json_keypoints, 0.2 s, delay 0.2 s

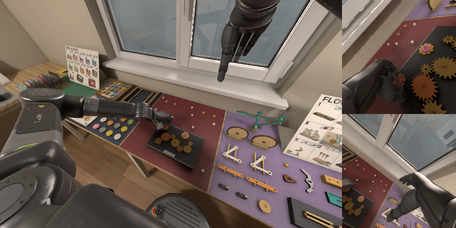R 436 29 432, 0 0 -100, 100 0 0, 96, tips 15 -12 123, 21 106 124, 4 106 125, -13 107 122, -28 104 102. L 454 243 18, -1 -2 -100, -92 40 0, 18, tips 17 -23 106, 17 -70 108, 6 -43 69, -10 -41 61, -21 -40 55. Camera 107 35 575, 61 29 -74, 40 -92 -3
{"right": {"points": [436.6, 28.8, 551.8, 378.3, 28.5, 432.0, 494.3, 28.6, 431.7], "thumb": [14.9, -12.0, 123.1], "index": [21.1, 105.6, 124.2], "middle": [3.9, 106.3, 125.3], "ring": [-12.5, 106.7, 121.6], "little": [-28.2, 104.4, 102.2]}, "left": {"points": [455.4, 245.1, 138.4, 436.4, 250.2, 18.5, 471.7, 234.9, 18.4], "thumb": [17.2, -23.0, 105.9], "index": [16.9, -69.5, 107.9], "middle": [6.3, -43.4, 68.7], "ring": [-9.9, -40.9, 61.3], "little": [-21.4, -39.8, 55.4]}}

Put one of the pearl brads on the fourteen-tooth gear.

{"right": {"points": [436.6, 28.6, 551.7, 378.4, 28.4, 431.8, 494.4, 28.4, 431.7]}, "left": {"points": [455.6, 245.3, 169.0, 436.5, 250.6, 49.1, 472.1, 235.2, 49.0], "thumb": [17.1, -23.4, 105.9], "index": [16.4, -70.1, 108.0], "middle": [6.3, -43.5, 72.2], "ring": [-9.9, -40.9, 62.8], "little": [-21.4, -39.3, 57.4]}}
